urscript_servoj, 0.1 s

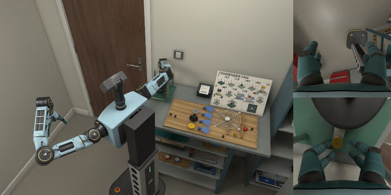R joints 53 96 -79 55 -70 75 102, 261 -713 42, -4 8 -100, 82 57 2, 39, tips 18 -29 131, 19 26 130, -19 26 131, -19 -26 131. L joints 130 80 -96 121 -65 115 -44, 339 320 314, 0 0 -100, 0 -100 0, 112, tips 19 66 131, 19 -66 131, -19 -66 131, -19 66 131. Torso joints 731. Base. Camera -752 657 1457, 48 -54 -69, -77 -64 -4
servoj([0.9260, 1.6701, -1.3818, 0.9661, -1.2164, 1.3174, 1.7730]) # right
rq_move(167) # right
set_thumb([0.018, -0.029, 0.131]) # right
set_index([0.019, 0.026, 0.130]) # right
set_middle([-0.019, 0.026, 0.131]) # right
set_ring([-0.019, -0.026, 0.131]) # right
servoj([2.2690, 1.3877, -1.6714, 2.1067, -1.1372, 1.9992, -0.7631]) # left
rq_move(0) # left
set_thumb([0.019, 0.066, 0.131]) # left
set_index([0.019, -0.066, 0.131]) # left
set_middle([-0.019, -0.066, 0.131]) # left
set_ring([-0.019, 0.066, 0.131]) # left
set_torso([0.731])
set_base([0.000, 0.000, 0.0000])

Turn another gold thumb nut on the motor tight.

servoj([0.9079, 1.6626, -1.3895, 0.9264, -1.2108, 1.3824, 1.7427]) # right
rq_move(173) # right
set_thumb([0.019, -0.026, 0.131]) # right
set_middle([-0.019, 0.026, 0.132]) # right
servoj([2.2687, 1.3892, -1.6716, 2.1063, -1.1380, 1.9993, -0.7648]) # left
set_base([0.000, 0.000, 0.0005])
